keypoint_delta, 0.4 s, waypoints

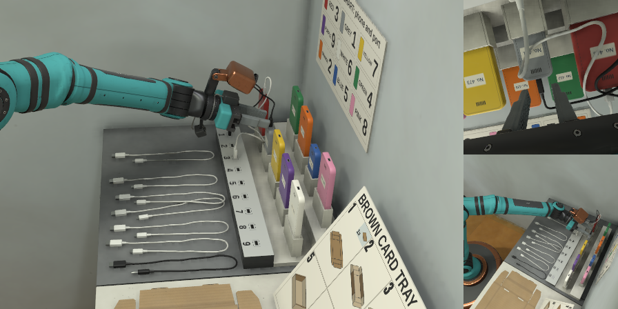R 104 825 1382, 95 29 13, -13 0 99, 34. Base. Camera 976, 2 56 83, 100 -3 0

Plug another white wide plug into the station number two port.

R458428511442600494441600494 B500500500
